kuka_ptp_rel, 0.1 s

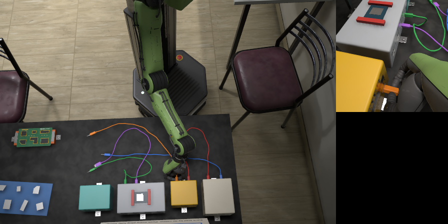R joints 29 29 48 -70 139, 548 -527 26, 59 -9 -80, -67 -62 -42, 3, tips 18 33 106, 19 58 109, 7 45 63, -10 43 55. Torso joints 744. Base. Camera 711 -725 1471, -27 26 -93, 73 68 -2

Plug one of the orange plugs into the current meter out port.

PTP_REL {A1 -1.17, A2 0.21, A3 2.77, A4 -1.86, A5 0.07}
GRIP(12.1)
SET_thumb({thumb_x -0.5, thumb_y -4.4, thumb_z 0.5})
SET_index({index_x -1.0, index_y 6.3, index_z -0.3})
SET_middle({middle_x 0.0, middle_y -0.3, middle_z 2.7})
SET_ring({ring_x 0.0, ring_y -0.6, ring_z 2.4})
